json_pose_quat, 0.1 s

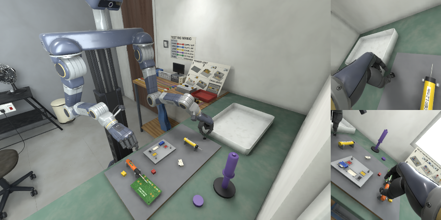R 400 -130 110, 28 12 -95, 94 17 30, 17, tips 15 25 124, 14 70 126, 7 43 74, -10 40 66, -21 39 59. L 553 260 58, 2 3 -100, -70 -72 -3, 3, tips 16 -33 122, 16 -59 123, 6 -43 73, -10 -40 65, -21 -39 58. Base. Camera 897 -364 631, -63 58 -52, 68 73 -2
{"right": {"position": [0.400, -0.130, 0.110], "rotation": [0.071, 0.628, 0.762, 0.140], "gripper": 0.017, "thumb": [0.015, 0.025, 0.124], "index": [0.014, 0.070, 0.126], "middle": [0.007, 0.043, 0.074], "ring": [-0.010, 0.040, 0.066], "little": [-0.021, 0.039, 0.059]}, "left": {"position": [0.553, 0.260, 0.058], "rotation": [0.016, -0.927, 0.376, -0.004], "gripper": 0.003, "thumb": [0.016, -0.033, 0.122], "index": [0.016, -0.059, 0.123], "middle": [0.006, -0.043, 0.073], "ring": [-0.010, -0.040, 0.065], "little": [-0.021, -0.039, 0.058]}, "base": [0.000, 0.000, 0.000]}

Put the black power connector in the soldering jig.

{"right": {"position": [0.396, -0.183, 0.116], "rotation": [0.112, 0.603, 0.780, 0.123], "gripper": 0.018, "middle": [0.007, 0.044, 0.074], "ring": [-0.010, 0.040, 0.065]}, "left": {"rotation": [0.017, -0.926, 0.377, -0.004], "gripper": 0.014, "thumb": [0.015, -0.026, 0.125], "index": [0.015, -0.067, 0.126], "middle": [0.006, -0.043, 0.074], "little": [-0.021, -0.039, 0.059]}}
